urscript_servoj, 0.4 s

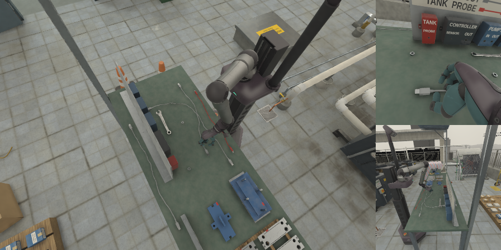R joints -24 77 17 118 31 -67 31, 402 223 35, 23 39 -89, 89 -45 3, 12, tips 18 28 106, 18 66 108, 7 43 74, -10 40 66, -22 39 60. Torso joints 891. Base. Camera 763 498 1227, -25 -36 -90, -87 49 5
servoj([-0.4215, 1.3509, 0.2909, 2.0678, 0.5485, -1.1777, 0.5337])
rq_move(224)
set_thumb([0.018, 0.028, 0.106])
set_index([0.018, 0.066, 0.108])
set_middle([0.007, 0.043, 0.074])
set_ring([-0.010, 0.040, 0.066])
set_little([-0.022, 0.039, 0.060])
set_torso([0.891])
set_base([0.000, 0.000, 0.0000])

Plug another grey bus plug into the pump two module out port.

servoj([-0.4478, 1.3926, 0.3075, 1.9741, 0.6028, -1.1398, 0.4966])
rq_move(223)
set_thumb([0.018, 0.029, 0.106])
set_index([0.018, 0.067, 0.107])
set_little([-0.021, 0.039, 0.060])
